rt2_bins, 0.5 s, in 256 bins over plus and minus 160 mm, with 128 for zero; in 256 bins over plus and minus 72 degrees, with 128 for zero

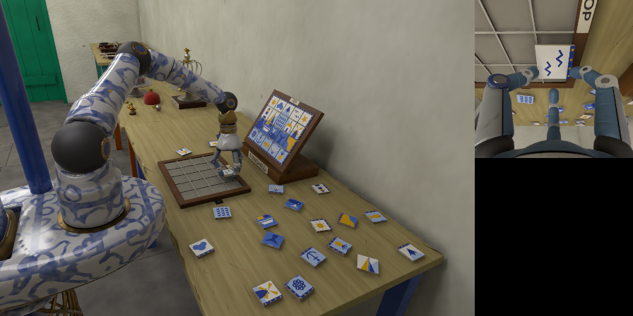R 511 196 57, 0 -23 -97, 87 -49 11, 46, tips 0 -35 146, 30 19 147, -20 11 143. Base. Camera 91 -673 626, 40 79 -47, 90 -43 4

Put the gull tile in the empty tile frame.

0 129 132 119 136 125 131 199 128 128 128 128 128 128 128 128 128 128 128 128
